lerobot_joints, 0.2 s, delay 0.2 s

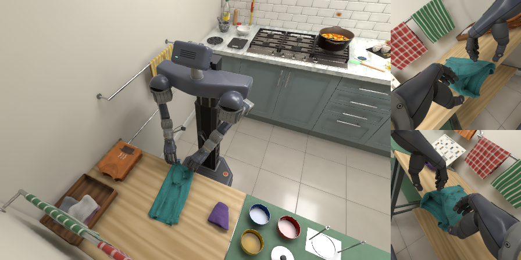R joints -47 -49 7 133 -5 -28 17, 273 -65 833, 26 23 -94, 80 50 34, 41, tips 15 19 125, 21 75 125, 4 75 126, -13 75 121, -28 78 109. L joints -4 -55 -18 133 0 -24 -14, 267 60 833, 30 -18 -94, -88 34 -34, 41, tips 15 -19 125, 21 -75 126, 4 -75 126, -12 -76 121, -27 -77 109. Torso joints 558. Base. Camera 813 411 1899, -58 -33 -75, -44 90 -6
{"right_j1.pos": -46.6, "right_j2.pos": -49.0, "right_j3.pos": 7.1, "right_j4.pos": 133.3, "right_j5.pos": -5.3, "right_j6.pos": -28.1, "right_j7.pos": 16.5, "right_grip.pos": 43, "right_thumb_x.pos": 15.0, "right_thumb_y.pos": 18.8, "right_thumb_z.pos": 124.6, "right_index_x.pos": 21.3, "right_index_y.pos": 74.8, "right_index_z.pos": 125.2, "right_middle_x.pos": 3.9, "right_middle_y.pos": 75.0, "right_middle_z.pos": 125.5, "right_ring_x.pos": -12.9, "right_ring_y.pos": 75.1, "right_ring_z.pos": 121.2, "right_little_x.pos": -27.8, "right_little_y.pos": 77.6, "right_little_z.pos": 108.9, "left_j1.pos": -3.6, "left_j2.pos": -54.9, "left_j3.pos": -18.4, "left_j4.pos": 133.0, "left_j5.pos": -0.3, "left_j6.pos": -23.9, "left_j7.pos": -13.8, "left_grip.pos": 43, "left_thumb_x.pos": 14.8, "left_thumb_y.pos": -18.8, "left_thumb_z.pos": 124.6, "left_index_x.pos": 21.0, "left_index_y.pos": -75.1, "left_index_z.pos": 125.7, "left_middle_x.pos": 3.7, "left_middle_y.pos": -75.1, "left_middle_z.pos": 125.6, "left_ring_x.pos": -12.3, "left_ring_y.pos": -75.8, "left_ring_z.pos": 121.3, "left_little_x.pos": -27.3, "left_little_y.pos": -77.3, "left_little_z.pos": 109.3, "t1.pos": 557.9, "forward.pos": 0.0, "left.pos": 0.0, "turn_left.pos": 0.0}

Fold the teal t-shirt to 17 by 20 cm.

{"right_j1.pos": -45.7, "right_j2.pos": -49.6, "right_j3.pos": 6.5, "right_j4.pos": 130.3, "right_j5.pos": -5.9, "right_j6.pos": -24.4, "right_j7.pos": 16.6, "right_grip.pos": 43, "right_thumb_x.pos": 15.2, "right_thumb_y.pos": 18.9, "right_thumb_z.pos": 124.6, "right_index_x.pos": 21.2, "right_index_y.pos": 74.8, "right_index_z.pos": 125.2, "right_middle_x.pos": 4.0, "right_middle_y.pos": 75.1, "right_middle_z.pos": 125.5, "right_ring_x.pos": -12.8, "right_ring_y.pos": 75.2, "right_ring_z.pos": 121.2, "right_little_x.pos": -27.8, "right_little_y.pos": 77.7, "right_little_z.pos": 108.8, "left_j1.pos": -5.2, "left_j2.pos": -54.4, "left_j3.pos": -16.5, "left_j4.pos": 130.1, "left_j5.pos": 1.2, "left_j6.pos": -21.0, "left_j7.pos": -13.6, "left_grip.pos": 43, "left_thumb_x.pos": 14.9, "left_thumb_y.pos": -18.5, "left_thumb_z.pos": 124.6, "left_index_x.pos": 21.0, "left_index_y.pos": -75.1, "left_index_z.pos": 125.7, "left_middle_x.pos": 3.8, "left_middle_y.pos": -75.1, "left_middle_z.pos": 125.6, "left_ring_x.pos": -12.3, "left_ring_y.pos": -75.8, "left_ring_z.pos": 121.3, "left_little_x.pos": -27.3, "left_little_y.pos": -77.3, "left_little_z.pos": 109.3, "t1.pos": 557.9, "forward.pos": 0.1, "left.pos": 0.0, "turn_left.pos": 0.0}
